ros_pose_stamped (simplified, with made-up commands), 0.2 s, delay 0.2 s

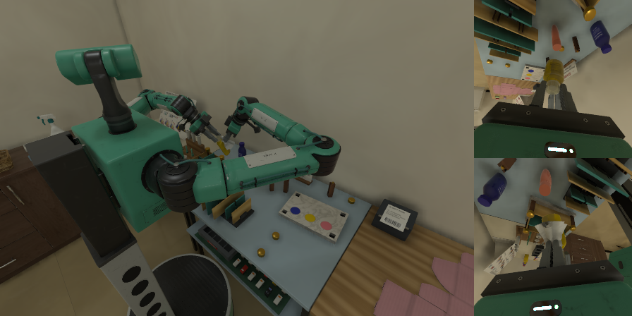R 463 3 280, -20 53 -83, -85 -51 -12, 3. L 435 38 290, 40 -54 -74, 90 39 20, 28. Base. Camera -124 -667 772, 58 59 -56, 69 -72 -6
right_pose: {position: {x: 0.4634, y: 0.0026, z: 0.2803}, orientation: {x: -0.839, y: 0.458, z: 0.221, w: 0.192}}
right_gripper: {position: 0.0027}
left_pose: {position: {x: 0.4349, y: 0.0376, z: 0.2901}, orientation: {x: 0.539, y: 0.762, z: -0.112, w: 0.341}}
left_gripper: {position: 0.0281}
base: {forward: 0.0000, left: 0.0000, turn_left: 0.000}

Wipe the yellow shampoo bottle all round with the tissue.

right_pose: {position: {x: 0.4700, y: -0.0023, z: 0.2668}, orientation: {x: -0.839, y: 0.457, z: 0.224, w: 0.191}}
right_gripper: {position: 0.0038}
left_pose: {position: {x: 0.4363, y: 0.0356, z: 0.2912}, orientation: {x: 0.547, y: 0.754, z: -0.111, w: 0.347}}
left_gripper: {position: 0.0000}
base: {forward: 0.0000, left: -0.0001, turn_left: 0.000}
